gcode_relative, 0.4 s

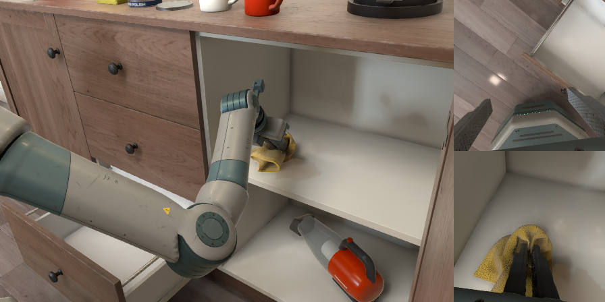R 467 -825 378, 54 -46 -70, -65 -76 1, 8. L 521 -12 509, 0 0 -100, 0 -100 0, 128. Camera -490 -606 912, 87 -7 -49, -11 -99 -6

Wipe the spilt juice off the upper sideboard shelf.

T1 G91 G1 X-43.9 Y-55.4 Z-1.0 A0.1 B-0.1 C-4.6 S4.1
T2 G91 G1 X0.2 Y1.3 Z0.0
